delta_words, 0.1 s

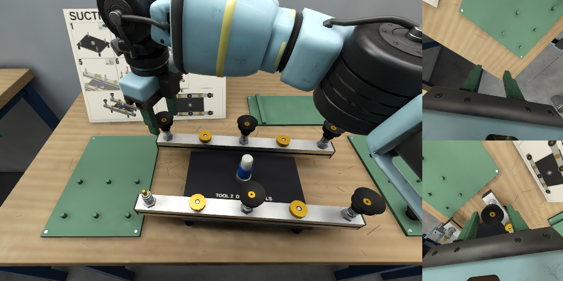R -102 295 310, 0 100 0, 44 0 90, 58. L -389 266 218, 0 100 0, 37 0 -93, 46. Base. Head 0 50. Camera 1283, 0 76 65, 100 0 0

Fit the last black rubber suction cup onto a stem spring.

R right 2 up 19 near 1 tipaway 0 L right 0 B500500500
